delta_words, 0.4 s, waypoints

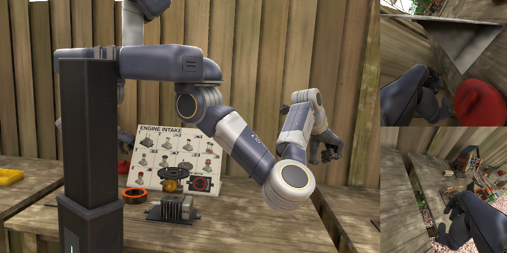R 421 281 906, 0 100 0, 87 0 49, 11, tips 17 29 107, 18 66 108, 6 44 74, -10 40 66, -21 39 59. L -299 446 1521, 21 95 25, -94 13 31, 13, tips 17 -27 106, 17 -66 108, 6 -43 74, -10 -41 66, -21 -39 60. Base. Camera 533, 1 18 98, 100 -3 0

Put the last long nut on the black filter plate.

R right 0 open 1t499500500i500500500m500500500r500500500l500500500 L right 138 down 65 tipaway 3 cw 8 tipright 1 open 1t500499500i500500500m500500499r500500499l500500499 B500500500
